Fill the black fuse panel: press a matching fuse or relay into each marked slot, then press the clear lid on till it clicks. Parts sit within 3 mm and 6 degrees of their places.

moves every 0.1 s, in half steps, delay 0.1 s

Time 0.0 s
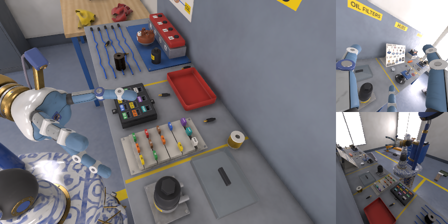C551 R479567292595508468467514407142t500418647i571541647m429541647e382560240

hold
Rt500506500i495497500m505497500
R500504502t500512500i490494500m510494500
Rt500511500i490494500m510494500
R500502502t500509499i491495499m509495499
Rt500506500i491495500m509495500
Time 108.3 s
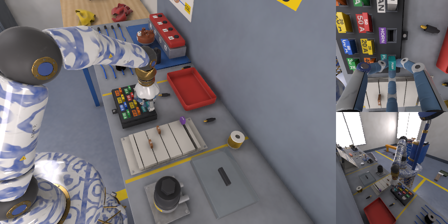C551 R487655385500599511599502486011t500486645i512508646m491506644e444553321

R500514500
R500516500
R500518500
R500522502
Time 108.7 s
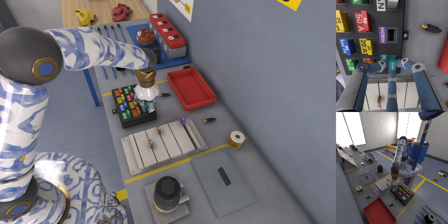C551 R487656385500599512599502486010t500487645i512508645m490506645e445553321

R500524502
R499526504t500531479i464477465m534479467
R499530504
R499532504
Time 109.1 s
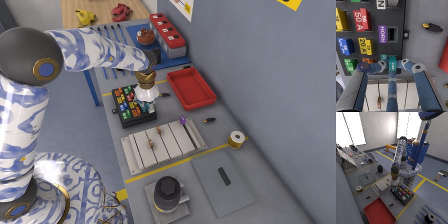C551 R487657384500599512599502486008t500487644i510510645m492506643e445554322

R499536506
R501500506m531480471
R501500506498500500500
hold
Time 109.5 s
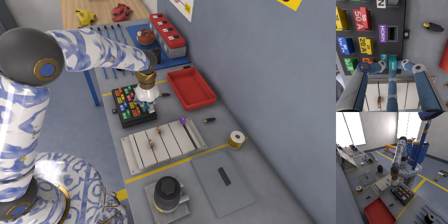C551 R487657384500599511599502486008t500487645i509510645m493505642e445554321

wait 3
R499502508t500517491i480486486m518489487
Rt500499500i499500500m501500500
Ri501500500m499500500
R499502506t500499500i501500500
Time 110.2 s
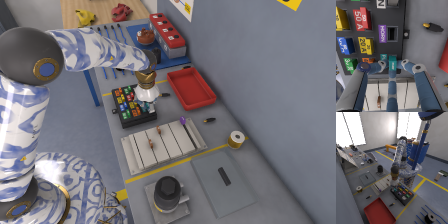C551 R487657384500599511599501486011t500485645i510511646m492506643e445554321

Rm501500499
hold
R499500504t500501499i500499499m502499499
R499490506496500501500m503499499
R497478506492500501500
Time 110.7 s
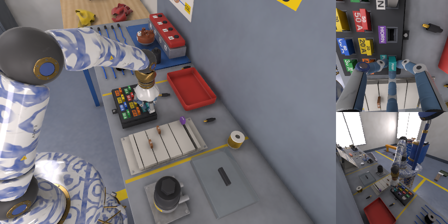C551 R487657385500599511599501486014t500484645i511512645m489507644e445554322

R499470508488502500500t500502499
R499468510488502500500t500499500i502495500m500498500
R496478512490500499500t500503499i497493498m504496498
R499490508492500499500t500503499i496494498
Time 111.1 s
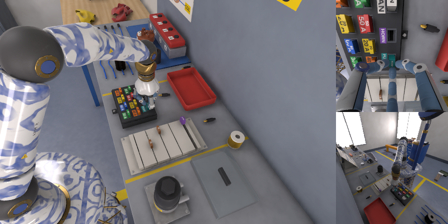C551 R486651386500600503599501485013t500484645i512509645m490507644e444555324

R499496504t500504499i494496497m504497498
Rt500500502i501501503m498501503
Rt500500503i502501504m498501504
Rt500501502i501501503m499501503
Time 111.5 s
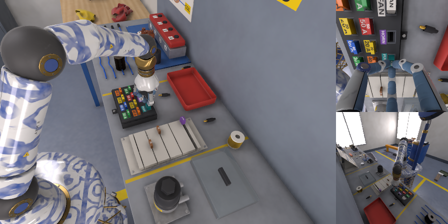C551 R486650387500600500599500485009t500486646i510506646m490506646e444555325

Rt500504501i497498501m503499501
Rt500505500i496497500m504498500
Rt500505500i495497500m504497500
Rt500505500i495497500m504497500
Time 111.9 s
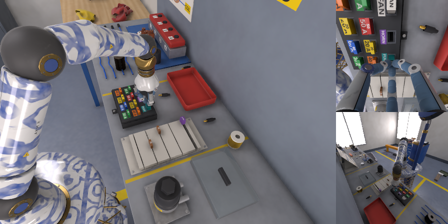C551 R486650387500600500599500485001t500491647i507504647m493504647e444555325

Rt500504498i495497497m505497497
Rt500506497i493496496m507496496
hold
Rt500505498m506497497
hold
R500502498
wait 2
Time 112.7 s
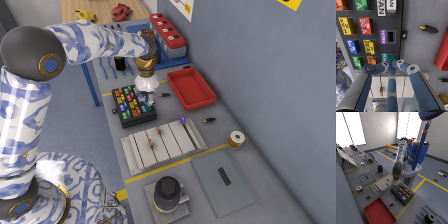C551 R486651387500600500599500485000t500493647i506504647m494504647e444555325

hold
R498500500
R498500498498500500500
R500504498
R500508498
R500510500i494497497
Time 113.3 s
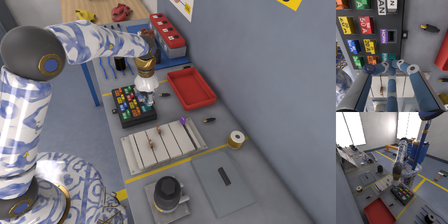C551 R486651387500600500599500485000t500493647i506504647m493504647e444555326

R500514500t500510495i487492492m513492492
R500518498t500516491i480488486m520488486
R500522498t500518490i478487484m522487484
R501524496t500517490
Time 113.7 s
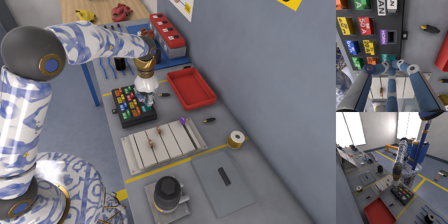C551 R486652387500600500599500485000t500494646i506503647m495503646e444555326

R501528496m521488485
R501532496
R502502502500500500500
hold
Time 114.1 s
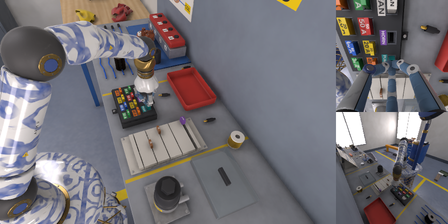C551 R486652387501600501599500485000t500494646i506503647m495503646e444555326

R502502500
hold
hold
hold
R502490498i479488485m520488485
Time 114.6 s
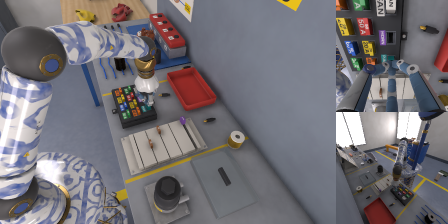C551 R486652387501600501599500485000t500494646i506503647m495503647e444555326

R509478495t500508494i487493490m512493490
R530476486t500494498i503502497m497502497
R554482475t500484500i514508500m486508500
R573490468t500484501i515509501m485509501
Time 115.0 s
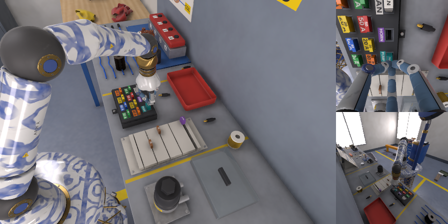C551 R491648385501600501599500485001t500490645i507504645m493504645e446555324

R584496463498500502500m488507502
R588500462
R588504462
R582508463
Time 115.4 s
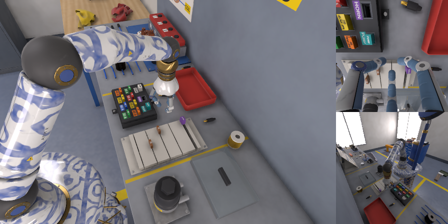C551 R509647378499600500599501486032t500476646i521512647m479512646e455560323

R569512467
R549520479
R532522486
R515516494
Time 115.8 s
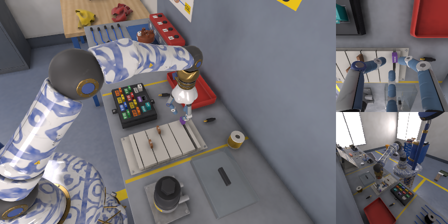C551 R522651372499600500599501486032t500476646i521512647m479512646e462565323

hold
hold
hold
hold
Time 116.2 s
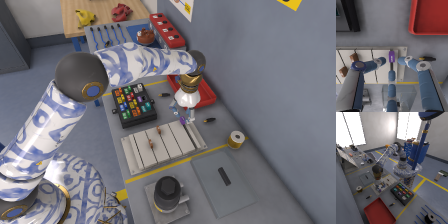C551 R524652371500600500599500485032t500476646i521512647m479512646e462565323

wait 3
R498514502
R498530502
R498534500498498500500
R500528500t500502500i497499500m502499500
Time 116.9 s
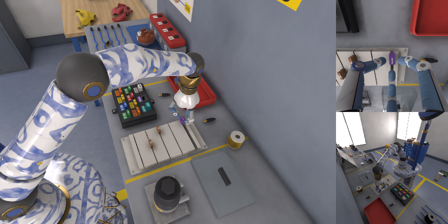C551 R523656371500600500599500486032t500476646i521512647m479512646e463567324

R500516500t500505500i495498500m504498500
R500508500i496497500m504498500
Rt500505500i495497500m504498500
Rt500505500i495497500m504498500
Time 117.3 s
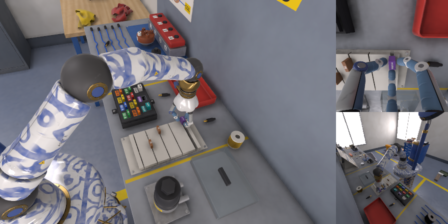C551 R523660371500600499599500486024t500481646i517510647m482510647e464568325

R500500500t500505500i495497500m504498500
Rt500501500i499500500m504497500
Rt500499500m504497500
Rt500505498i494496497m504497498
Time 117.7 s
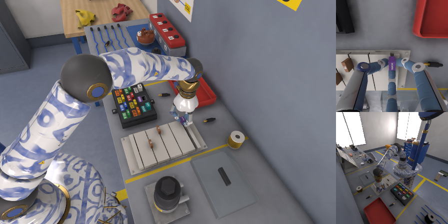C551 R523660371500600499599500486018t500483647i515509648m486508647e464568325

Rt500512495i485491492m511494493
Rt500514493i483489490m513493491
hold
Rt500512494i485488490m512494493
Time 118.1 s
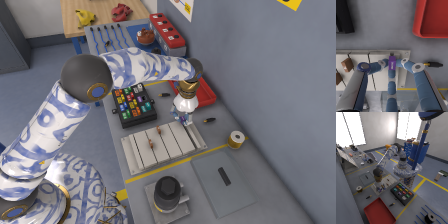C551 R523660371500600499599500486013t500485646i513509647m489506645e464568325

R500496500
R500482500
R498462500
R491444505502500500500
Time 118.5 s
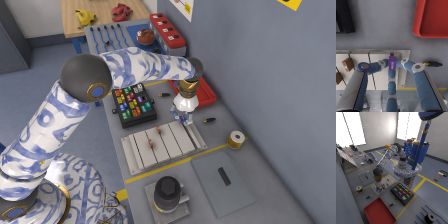C551 R523658371500600499599500486013t500485646i513509647m489506645e463567325

R480434511
R458444526502502500500
R436462542504502501500
R424480550504500501500i486487490m511495494
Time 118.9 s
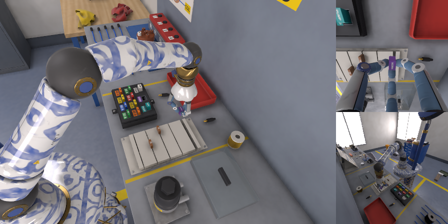C551 R517645376500600501599500486013t500485646i513509647m489506645e456561323

R420492552504500501500
R420498554504500501500
R420500554504500501500
R420502554504500501500
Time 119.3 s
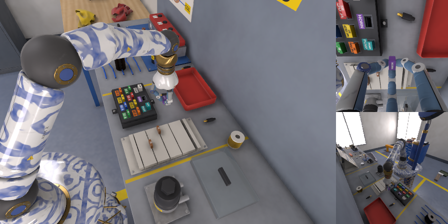C551 R499644387500600504599501486013t500485646i513508647m489507645e448557325

R422504552504500503500t500513494i485486490m512494494
R433514543504500503500
R449526531504500501500t500514493i484485489m512494493
R469532518504500501500m513494493
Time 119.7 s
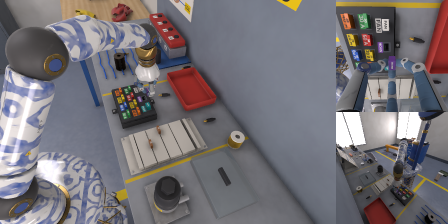C551 R484646397499600506599502485013t500485646i513508647m489506645e443557328

R487530508i483485488
R497518504t501515492m513493492
hold
Rt501516492i482485487
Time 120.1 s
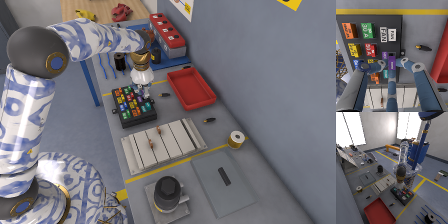C551 R481651399499600507599502485013t500485646i513508647m489506645e443557329

Rt501516492i481484487m514493492
Rt501516491i481484486m514492491
R500502498t501517491
R500506498t501517491i480483486m515492491
R500510498t501517491i480483485
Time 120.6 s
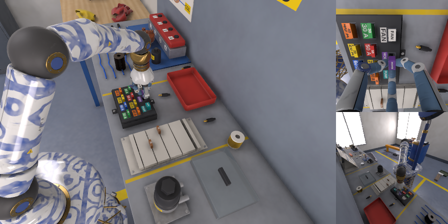C551 R481652399499600508599502485012t500485646i513508647m490506645e443557329

R500510500t501518491
R500510500
R500510500
R500512500
